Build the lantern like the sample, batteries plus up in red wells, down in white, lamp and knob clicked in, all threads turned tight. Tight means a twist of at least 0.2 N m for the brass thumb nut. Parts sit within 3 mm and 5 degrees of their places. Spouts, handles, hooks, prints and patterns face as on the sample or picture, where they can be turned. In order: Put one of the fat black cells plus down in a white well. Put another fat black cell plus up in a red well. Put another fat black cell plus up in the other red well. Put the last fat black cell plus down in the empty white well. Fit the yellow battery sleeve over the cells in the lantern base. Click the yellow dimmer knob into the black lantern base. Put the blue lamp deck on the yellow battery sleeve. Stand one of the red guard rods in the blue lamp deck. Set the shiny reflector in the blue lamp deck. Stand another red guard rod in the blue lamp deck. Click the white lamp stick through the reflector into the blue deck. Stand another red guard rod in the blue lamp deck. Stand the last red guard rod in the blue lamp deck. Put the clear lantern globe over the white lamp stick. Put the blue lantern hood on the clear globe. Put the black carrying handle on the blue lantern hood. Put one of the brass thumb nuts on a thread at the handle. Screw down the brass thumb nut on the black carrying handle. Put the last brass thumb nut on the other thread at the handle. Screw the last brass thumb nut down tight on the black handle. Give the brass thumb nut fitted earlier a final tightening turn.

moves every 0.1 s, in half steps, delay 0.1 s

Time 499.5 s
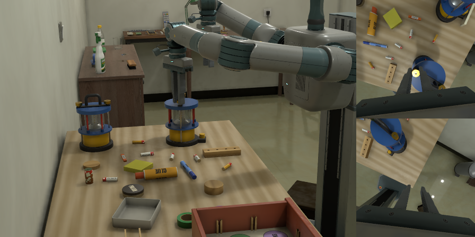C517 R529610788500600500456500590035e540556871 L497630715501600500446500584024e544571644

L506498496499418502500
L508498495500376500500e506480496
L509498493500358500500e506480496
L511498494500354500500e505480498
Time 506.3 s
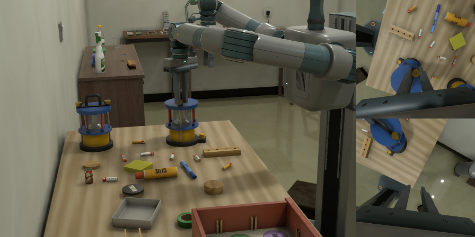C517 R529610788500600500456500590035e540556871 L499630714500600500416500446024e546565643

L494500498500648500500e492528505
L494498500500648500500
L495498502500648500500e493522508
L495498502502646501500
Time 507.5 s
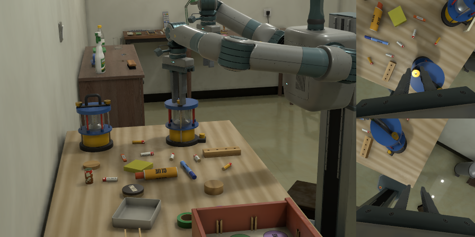C517 R529610788500600500456500590035e540556871 L497630715500600500426500567032e544571644

L512498496500352500500e504480500
L511498498500352500500e504480501
L511498500500352500500e506476502
L510500502501354498500e505476504
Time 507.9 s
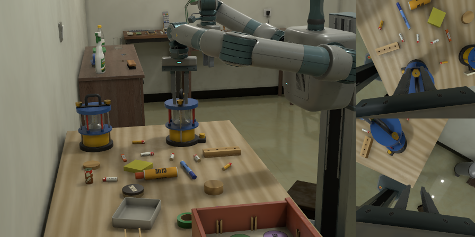C517 R529610788500600500456500590035e540556871 L498630714500600500400500492032e545567643

L509498504501362498500
L507498503500398500500
L506498502500448500489
L503498499500520500500
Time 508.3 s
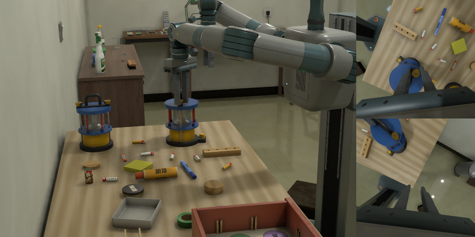C517 R529610788500600500456500590035e540556871 L499630715500600500433500426032e546563643

L498498495502582501500e497516497
L496498494502624501500
L495498496502642501500
L494498498500646500500
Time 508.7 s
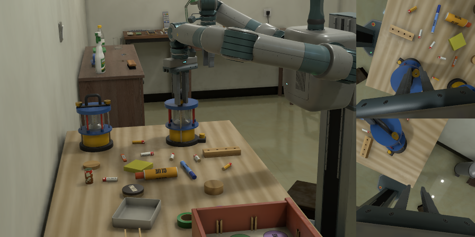C517 R529610788500600500456500590035e540556871 L499630714500600500416500446025e546564643

L494498500500648500500e492526505
L494498500500648500500
L495498502502648501500
L497498503502646501500e493520508
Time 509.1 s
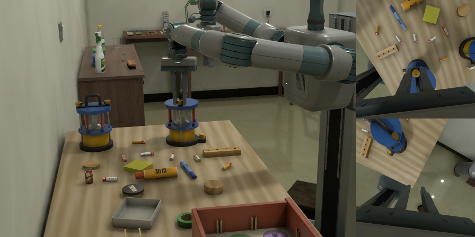C517 R529610788500600500456500590035e540556871 L498630714500600500403500525025e544568643

L498498506502638501500
L499498504501602503500
L501498503501552503510
L505498498502480501507
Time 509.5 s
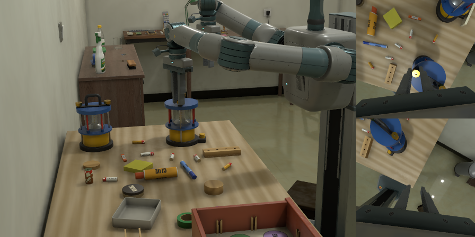C517 R529610788500600500456500590035e540556871 L497630715500600500446500584025e544571644

L506498496500418500500e503490497
L507498492500376500500
L509498493500360500500
L510498495500354500500e506482496
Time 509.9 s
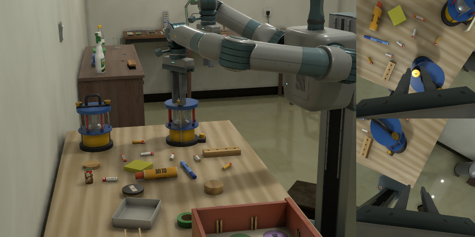C517 R529610788500600500456500590035e540556871 L497630715500600500426500567032e544570644

L511498498500352500500e507476498
L511498500500352500500
L511496500500352500500
L510498502500354500500e505478504
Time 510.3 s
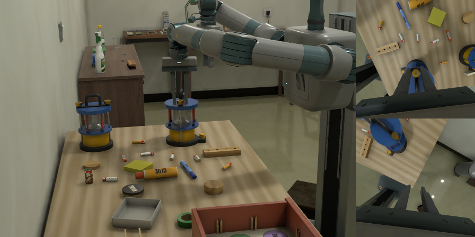C517 R529610788500600500456500590035e540556871 L498630714500600500400500492032e545567643

L510498502500362500500e505478504
L507498503500398500500e502484505
L506498502502448501489e502492501
L503498499500520500500
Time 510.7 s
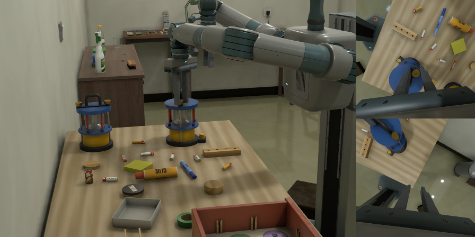C517 R529610788500600500456500590035e540556871 L499630715500600500433499426032e546563643

L498498495500582500500
L498498495500624500500
L495498496500642500500e494526500
L495498496500646500500
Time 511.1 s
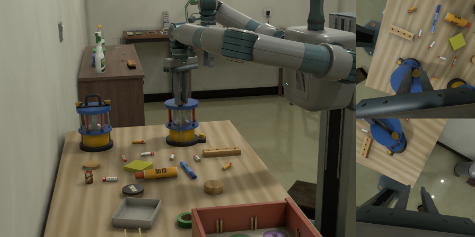C517 R529610788500600500456500590035e540556871 L499630714500600500416500446024e546565643

L494498498500648500500
L494498500500648500500e492526505
L495498502500648500500
L497498503500646500500
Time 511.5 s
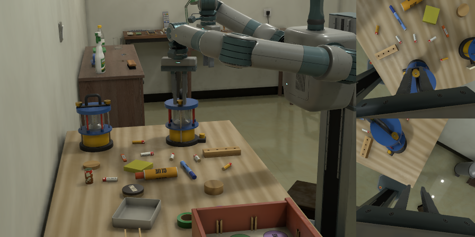C517 R529610788500600500456500590035e540556871 L498630714500600500403500525024e545569643

L496498505500638500500e492520510
L499498504500602500500
L502498501502552501508
L503498497502480501500
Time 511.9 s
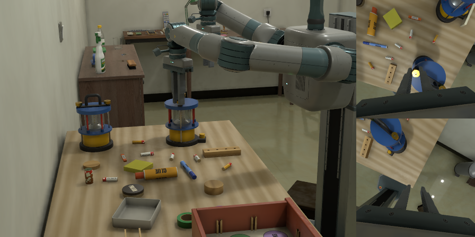C517 R529610788500600500456500590035e540555871 L497630715500600500446500584024e543572644

L507498494500418500500e503492497
L508498495500376500500e505484498
L510498495500360500500e505480498
L510498495500354500500e505480498
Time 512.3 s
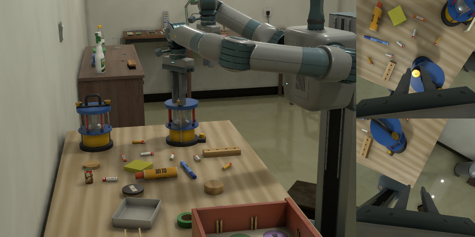C517 R529610788500600500456500590035e540556871 L497631714500600500426500567032e544571644

L510498495500352500500e505480498
L511498498500352500500e504482501
L511498500500352500500e506476502
L509498504500354500500
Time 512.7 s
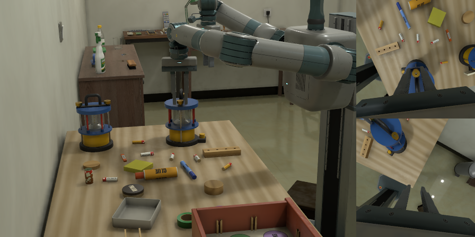C517 R529610788500600500456500590035e540556871 L498630714500600500400500492032e545567643

L509498504500362500500
L507498503500398500500
L506498502502440501500
L504498500
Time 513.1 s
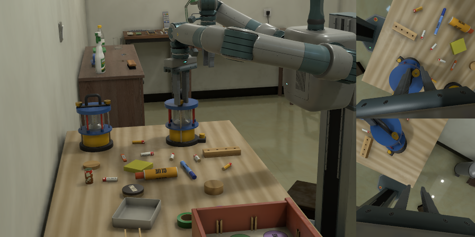C517 R529610788500600500456500590035e540556871 L499630715500600499433499426032e546563643

hold
hold
hold
hold
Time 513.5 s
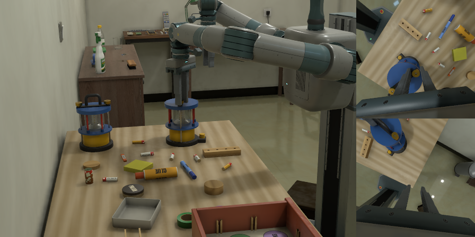C517 R529610788500600500456500590035e540556871 L500630715500600500442500419032e546563643

L501498496500546500489
L498498495500592500500e495514502
L496498494500630500500
L495498496500642500500
L494498498500646500500e492526503
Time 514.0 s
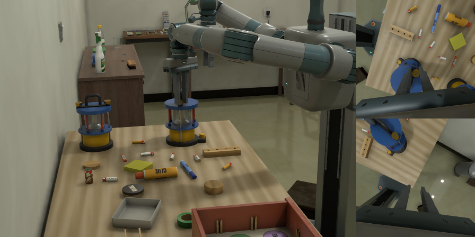C517 R529610788500600500456500590035e540556871 L499630714500600500416500446025e546565643

L494498498500648500500
L494498500500648500500
L495498502500648500500e493522508
L497498503500646500500
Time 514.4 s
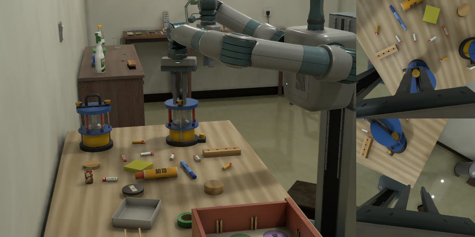C517 R529610788500600500456500590035e540556871 L498630714500600500403500525025e544569643

L496498505502638501500
L499498504502602501500
L502498501502552501510
L503498497502480501507e500496500
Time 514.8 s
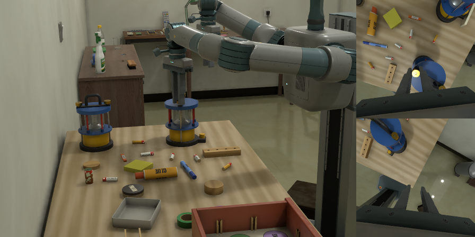C517 R529610788500600500456500590035e540556871 L497630715500600500446500584025e543572644

L506498496500418500500
L508498495500378500500
L508500495500360500500e506482496
L511498494500354500500e506480496
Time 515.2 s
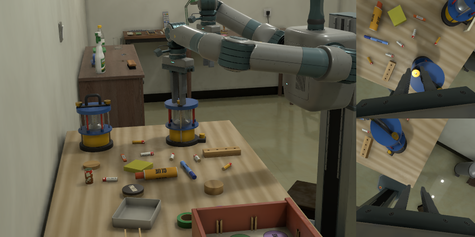C517 R529610788500600500456500590035e540556871 L497630715500600500426500567032e544571644

L510498495500352500500e505478498
L511498498500352500500e504480500
L511498500500352500500e503480503
L512498502500352500500e505476504
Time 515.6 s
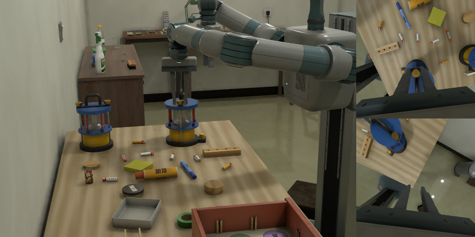C517 R529610788500600500456500590035e540556871 L498630714500600500400500492032e545567643

L511498504500362500500e504478506
L507498503500398500500
L504498501500448500489
L501498498500520500500
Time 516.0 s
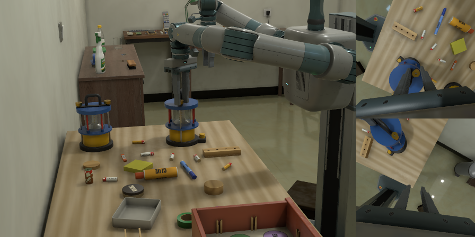C517 R529610788500600500456500590035e540556871 L499630715500600500433500426032e546563643

L500498496500582500500
L498498495500624500500e494524498
L495498496500642500500
L495498496500646500500
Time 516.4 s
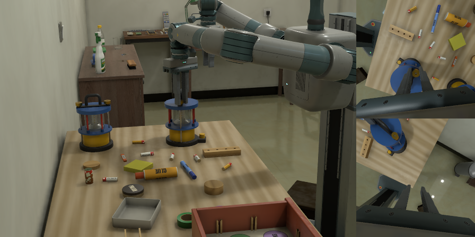C517 R529610788500600500456500590035e540556871 L499631714500600500416500446024e545565643

L494498498500642500500e492526503
L496498499500618500500
L498498499500588500500
L500498500500566500500
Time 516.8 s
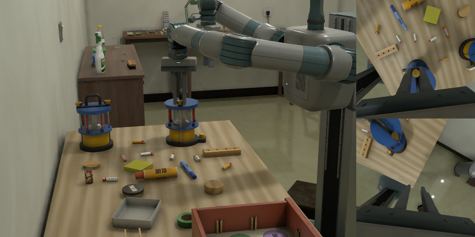C517 R529610788500600500456500590035e540556871 L498631714500600500402500521024e544569643

L500498500500554500500
L500498500500550500500
L500498500500554500500e499504504
L499498502500578500500
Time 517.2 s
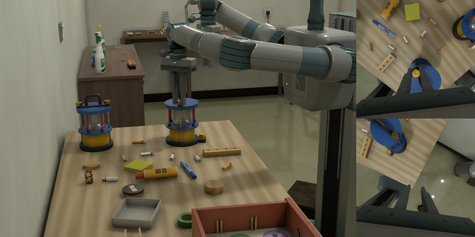C517 R529610788500600500456500590035e540556871 L497631714500600500415500553024e544571643

L499498504500600500500
L499498502500586500500
L502498501500546500508
L503498497502476501500e500496500
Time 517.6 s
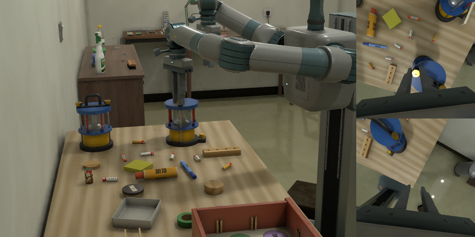C517 R529610788500600500456500590035e540556871 L497631715500600500447500585024e543572644

L506498496502416501500
L508498495500376500500
L511498494500360500500e506480496
L510498495500356500500
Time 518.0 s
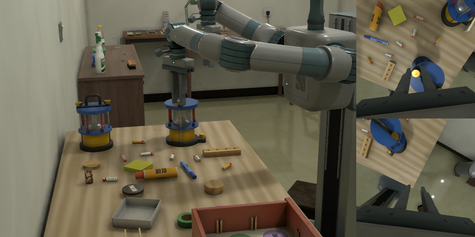C517 R529610788500600500456500590035e540556871 L497631714500600500425500567032e544571644

L510498495500354500500
L511498498500352500500e504482500
L511498500500352500500e503480503
L510498502500352500500e505476504
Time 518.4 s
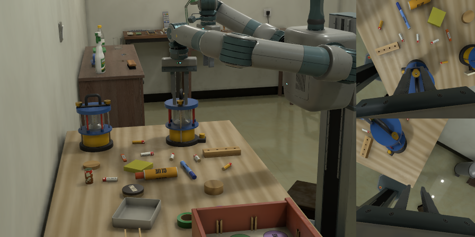C517 R529610788500600500456500590035e540556871 L498631714500600500400500492032e545568643

L509498504500362500500e504478506
L507498503500398500500e502484505
L506498502502448501489e499496504
L503498499502520501500
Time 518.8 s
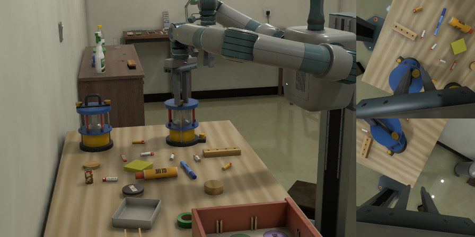C517 R529610788500600500456500590035e540556871 L499631714500600499433499426032e546564643

L500498496500582500500e496518499
L498498495500624500500
L496498494500642500500
L495498496500646500500e492526503
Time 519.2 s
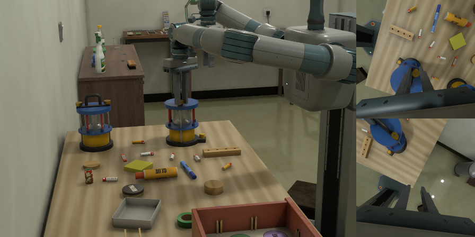C517 R529610788500600500456500590035e540556871 L499631714500600500416500446025e545565643

L494498498500648500500
L494498500500648500500
L495498502500648500500e492518510
L497498503500646500500
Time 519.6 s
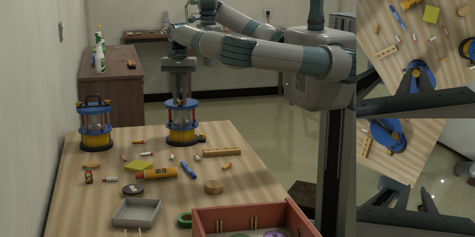C517 R529610788500600500456500590035e540556871 L498631714500600500403500525025e544569643

L497498503500638500500
L499498504500602500500
L502498501500552500510
L503498497500480500507
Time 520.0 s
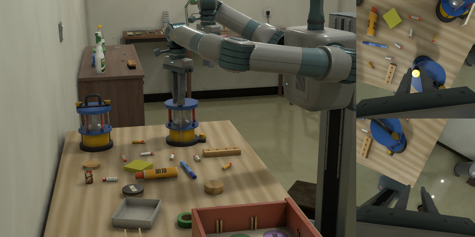C517 R529610788500600500456500590035e540556871 L497631715500600500446500584025e543572644

L506498496500418500500e503490497
L508498495500376500500
L508498495500358500500
L510498495500354500500e506480496
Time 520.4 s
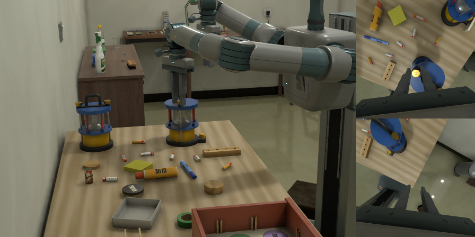C517 R529610788500600500456500590035e540556871 L497631715500600500426500567032e544571644

L510498495500354500500e505480498
L511498498500352500500e507476498
L511498500500352500500e506478500
L510498502500352500500e505476504
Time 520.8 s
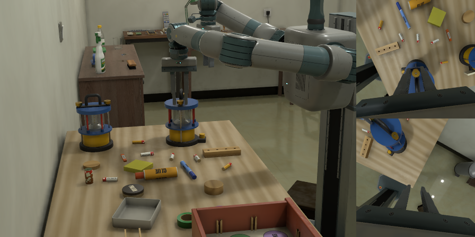C517 R529610788500600500456500590035e540556871 L498631714500600500400500492032e545568643

L509498504500362500500e504476506
L507498503500398500500e502484505
L506498502500442500500
hold
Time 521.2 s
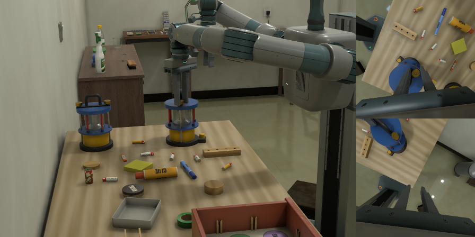C517 R529610788500600500456500590035e540556871 L499631715500600500433500426032e546563643

hold
hold
hold
L501498496500546500489
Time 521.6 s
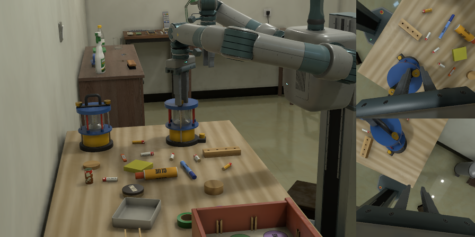C517 R529610788500600500456500590035e540556871 L499631715500600500441500419032e546563643

L500498496500592500500
L496498494502628501500e493530497
L495498496502642501500
L495498496502646501500e493524502
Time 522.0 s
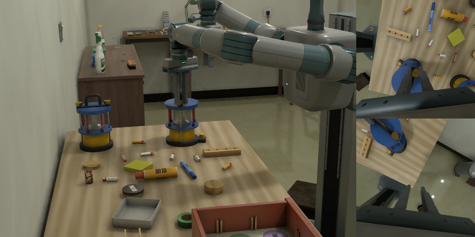C517 R529610788500600500456500590035e540556871 L499631714500600500411500455024e545566643

L494498498500648500500
L494498500500648500500
L495498502499648502500e493522508
L497498503500646500500
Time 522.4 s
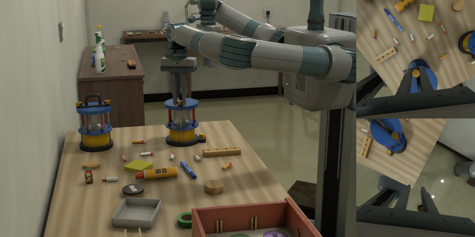C517 R529610788500600500456500590035e540556871 L498631714500600500406500535024e544570643

L497498503502638501500
L499498504502602501500
L502498501502556501508
L503498499499510502500e499498502
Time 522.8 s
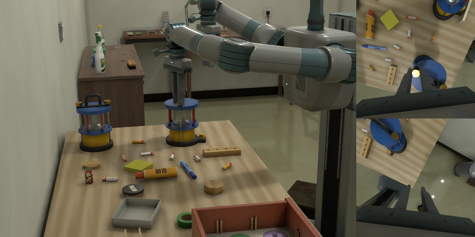C517 R529610788500600500456500590035e540556871 L497631715500600500450500587028e543573644

L503498497500478500500
L503498497500460500500
L503498497500454500500
L505500498500452500500
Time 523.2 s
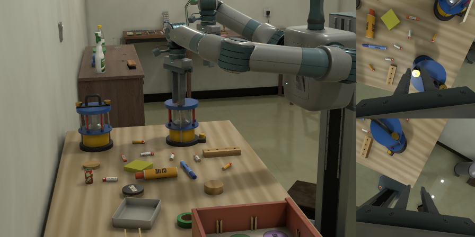C517 R529610788500600500456500590035e540555871 L497631715500600500442500582032e543572644

L506498496500446500500e503492499
L508498497500420500500
L508498495500390500500
L510498495500368500500e506482496
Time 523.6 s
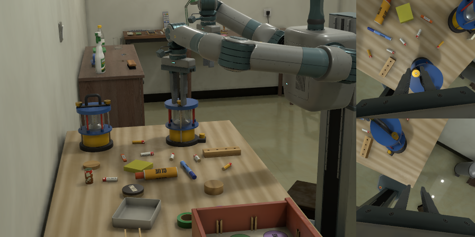C517 R529610788500600500456500590035e540556871 L497631714500600500417500556032e544571644

L510498497500358500500e505480498
L511498500500354500500e506474500
L510498502500352500500
L510498502500352500500
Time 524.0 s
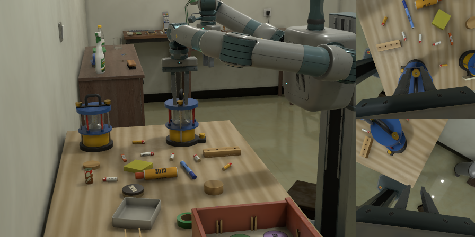C517 R529610788500600500456500590035e540556871 L498631714500600500402500482032e545568643

L509498504500362500500
L508498501500398500500
L506498500500442500500
L504498500
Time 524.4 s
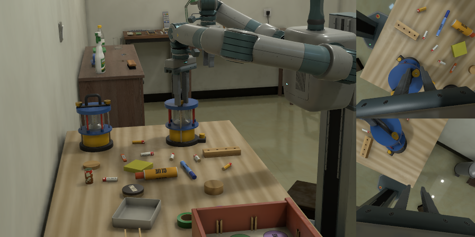C517 R529610788500600500456500590035e540556871 L499631715500600500437500423032e546565643

hold
hold
hold
L503498499500500500480
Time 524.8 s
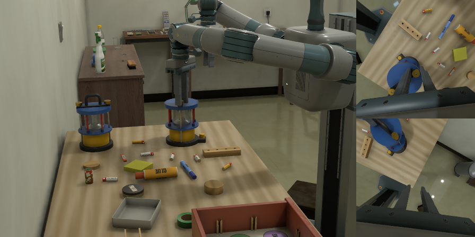C517 R529610788500600500456500590035e540556871 L500631715500600500441500419032e546564643

hold
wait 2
L503498499500502500500
L501498498500516500500
L501498498500532500500e499500502
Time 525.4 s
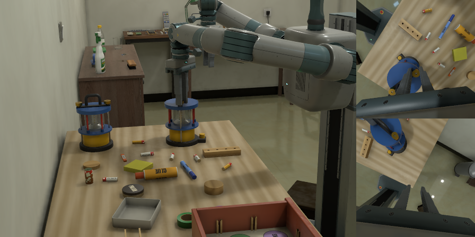C517 R529610788500600500456500590035e540556871 L500631715500600500441500419025e546564643

L501498498500546500500
L501498498500550500500
L501498498500552500500
L499498497500552500500
